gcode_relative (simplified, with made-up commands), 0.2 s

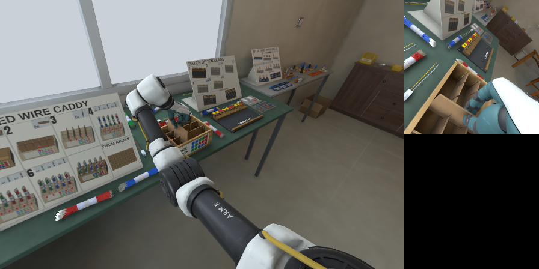R 639 -400 906, -1 -1 -100, 2 -100 1, 0, tips 16 40 124, 24 51 125, 9 52 125, -10 40 61, -21 37 55. Base. Head -40 32. Camera 132 -61 1338, 57 -55 -61, -64 -76 9

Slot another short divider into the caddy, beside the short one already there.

G91 G1 X-0.4 Y0.2 Z-23.3
